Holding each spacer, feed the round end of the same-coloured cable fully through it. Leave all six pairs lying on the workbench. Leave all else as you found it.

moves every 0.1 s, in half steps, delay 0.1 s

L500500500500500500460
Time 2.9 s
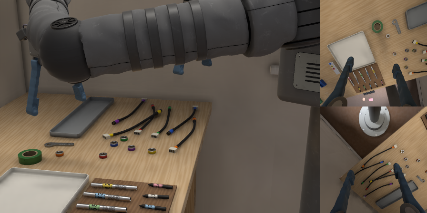C519 R523580567500600500434500424124e593524611 L438585496500600500565500576124e465535419

R499506497498506499500 L499508506500494500460
R499518495497516498500 L494522517500486500460
R498532492495526497500 L490540532500474500460
R497544489493536496460 L487554544500466500460
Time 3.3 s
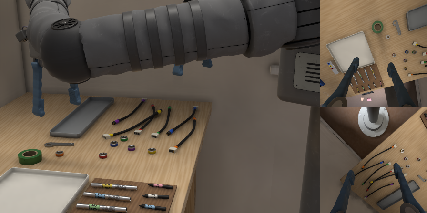C519 R523581566501600499431500428124e593524611 L438587497500600500562500578084e465535419

R497552486493544496460 L485562552500458500460
R497556486491548495460 L483568555500456500460
R495558485491548495460 L482570557502454501485
R495558485491548495460 L484572558501454503500
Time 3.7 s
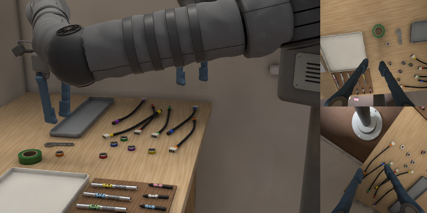C519 R522589564503600495416499446062e592531610 L435596505501600499543500590034e466539427

R495558485491548495472 L483570560501452503500
R497558486491548495500e509562489 L483570562501452503500
R497558486490548497500 L484570565502452501500
R496556484489548498500 L485570568502454501500
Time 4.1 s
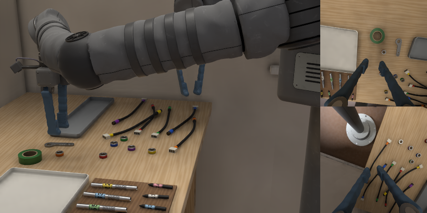C519 R522598562504599489405500470022e592540609 L432608515501600499518500598034e467543438

R495556485490548501500 L488564563502460501500
R495556485490548501500 L488552554501466503500
R493556484489550503500 L489542538501476503500
R493552484490550501500 L488536521
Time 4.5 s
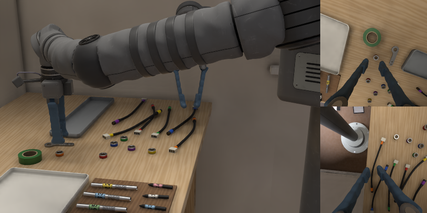C519 R521607560500598483400500496022e595550607 L430617524501600499496501600034e471547451

R493548484490548501500 L490528508
R493546484490548501500e528560482
R495540485492542502500
R494530487492536502500 L498502499
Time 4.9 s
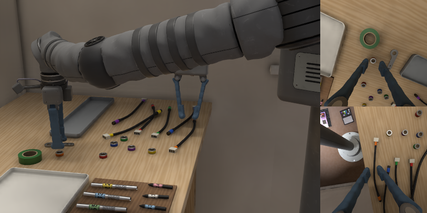C519 R520615557495597478403500523022e599559605 L429622526500600500492500600034e473548456

R496526491495524501500
R499528497
R502524501
hold
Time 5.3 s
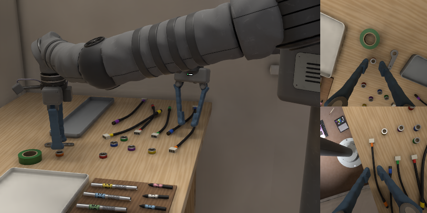C519 R519620556491597476407500536022e602565602 L429622526500600500492500600034e473549455

hold
R500502500
hold
hold
R498518496 L500518500
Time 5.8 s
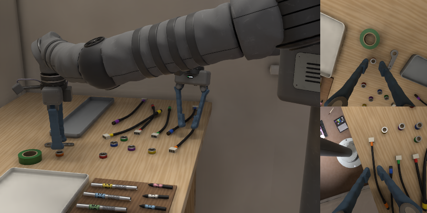C519 R519621556491597476407500536022e603566602 L429622526500600500492500600034e473549455

R497534493 L498534499
R497546493500502500500 L501546498
R499546495 L500544500
R499534497 L500532500
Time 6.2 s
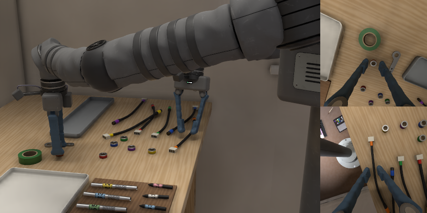C519 R519626555491597476407500536022e603567601 L429627526500600500492500600034e474550456

R499520497500500500478 L500520500500500500466
R500510500
L500508500
hold
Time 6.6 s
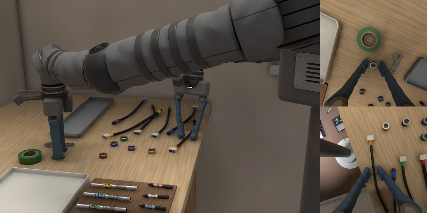C519 R519629555491597476407500537022e603569600 L429629526500600500492500600026e475552457

hold
R501506498
R501506498500500500500
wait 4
R501480498 L505480499504500500500
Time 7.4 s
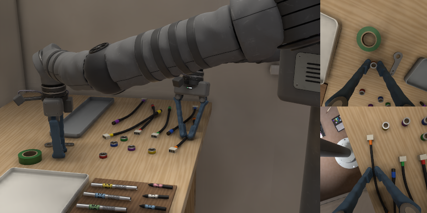C519 R519629555490597476407500537006e603569600 L429629526500600500492500600020e475552458

R501452498 L514454499511500497500
R496414502498504499500e488468516 L533424499522500495500
R491392506495508497500 L553412502532500489500
R482388515488518493500 L566416500541500487500
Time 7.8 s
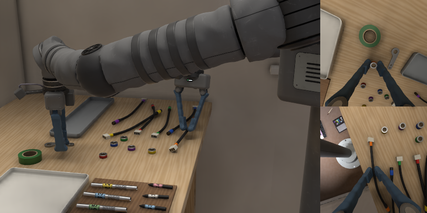C519 R519621555490597476407500538006e602567601 L432622526501600507492493599020e472551451

R474394519483526490500 L572424501546502486500
R470408522479530488500 L574432501547502484500
R471422520481532486500 L574436501548502482500
R479446515485548482500 L576438502548500482500
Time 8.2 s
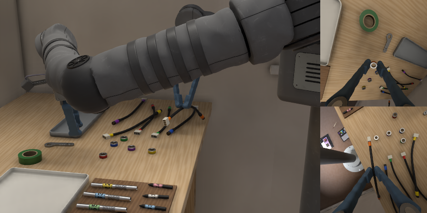C519 R515605558491595469413508549006e599560604 L443610526507595531491470595020e469552431

R489472510488570474500e489510491 L576438502549500485500
R497490505490596466500e493526484 L576438502549500485500
R499498502490614459500e495536481 L574440501549502485500
R500500500489626453500e493536477 L574440501549502485500
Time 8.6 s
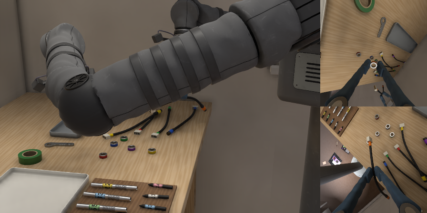C519 R513600560492593465442524578006e596560603 L455601527514583554488447584020e472556415

R500500500488632451500e494528482 L573440500549502485500
R500500500489634449500e496518488 L574438501549500485500
R500500500489634449500e497508493 L573438500549500485500
R500500500489634449500e498504496 L573438500549500485500
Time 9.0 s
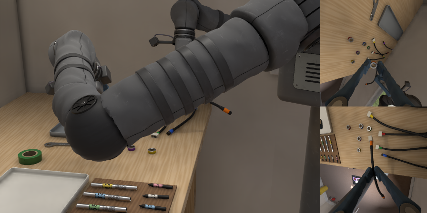C519 R513600560492593465515536592006e596565600 L467591527520565574483428568020e477561401

R500500500489634449500e498502499 L573438500549500485500
R500500500489634449500e498500499 L573440500548502487500
R500500500491632450500e499496502 L568442499548500487500
R500500500490622454500 L559450499539500489500
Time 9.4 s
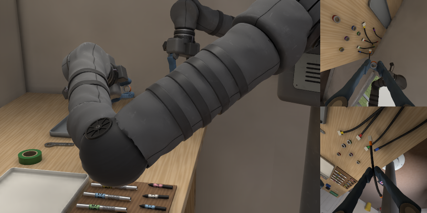C519 R513600560492593465581527553006e595566599 L478582527524542588478415547020e484566391

R496498502492606460500e499496502 L545460499531500491500
R482492515487580471500e492492502 L529474501520500494500
R462484531484558481500 L516488505
R443476547478544487500 L508496507
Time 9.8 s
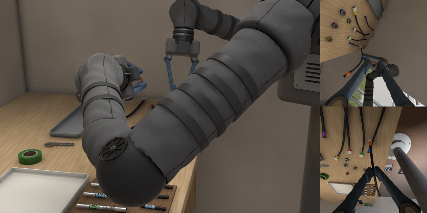C519 R511599561491593464600509500006e595565600 L485575527526526593474409532020e490571386

R432472555476538490500
R434472551478532494500
R447478541484526495500
R464484520489518498500
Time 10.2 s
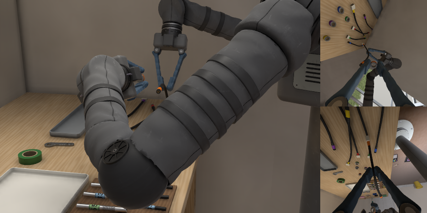C519 R501595569489588455598501479006e589562599 L486575527526524593473409531020e491572387

R479490504
R490494494
R495496492
R497498493
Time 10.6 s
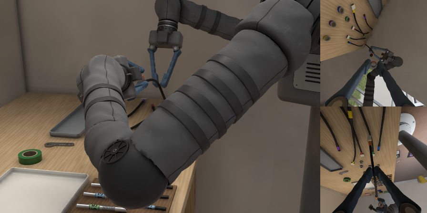C519 R498593570487587452596500473006e586561598 L486575527526524593473409531020e491572387

hold
hold
hold
hold
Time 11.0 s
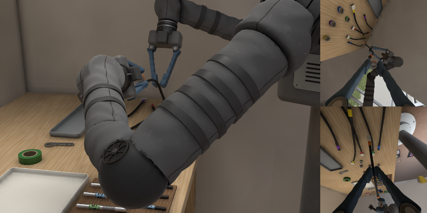C519 R498593569486587452596500473006e586561597 L486575527526524593473409531020e491572387

hold
hold
hold
hold
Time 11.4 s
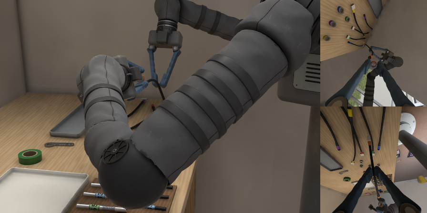C519 R498593569486587452596500473006e586561597 L486575527526524593473409531020e491572387

R498500496493496503500
R494500491488494504500
R490500489484492507500
R488500488484492507500
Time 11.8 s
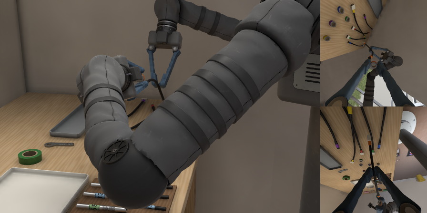C519 R497593569486585449597500475006e586562597 L486575527526524593473409531020e491572387

R492498490488494504500
R495498492
hold
hold
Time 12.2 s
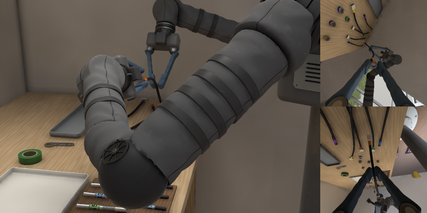C519 R496593567486581443597501478006e585563596 L486575527526524593473409531020e491572387

R498500499
hold
hold
hold
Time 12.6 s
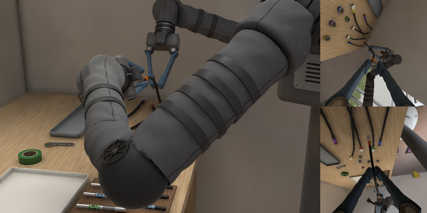C519 R496593567486581443598501478006e585563596 L486575527526524593473409531020e491572387

hold
R495492492
R492488486
R492486486
R496492488
